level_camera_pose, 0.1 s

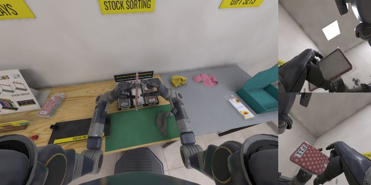R 18 376 307, -100 0 0, 0 -100 0, 71, tips 15 -12 123, 15 105 124, 6 43 74, -10 40 66, -21 39 60. L -13 376 289, 100 0 0, 0 100 0, 59, tips 14 4 124, 15 -96 125, 6 -45 63, -10 -43 56, -22 -42 51. Base. Head 0 53. Camera 655, 0 80 60, 100 0 0
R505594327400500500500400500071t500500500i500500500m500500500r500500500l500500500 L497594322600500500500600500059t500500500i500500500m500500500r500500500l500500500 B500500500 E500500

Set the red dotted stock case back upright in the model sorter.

R501594327400500500500400500071t500501500i500499500m500501499 L497594322600500500500600500044t501491501i500508501l501501501 E501500
